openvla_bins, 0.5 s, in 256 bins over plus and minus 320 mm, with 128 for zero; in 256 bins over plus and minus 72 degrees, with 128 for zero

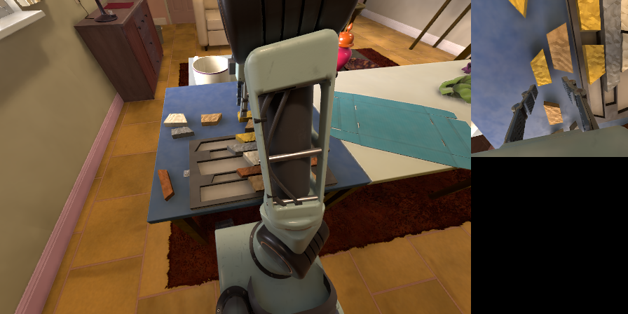R 24 -195 605, -3 60 80, 15 79 -59, 63. Base. Camera 1252, 0 -59 -81

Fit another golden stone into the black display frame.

129 126 133 128 130 127 116 128 128 128
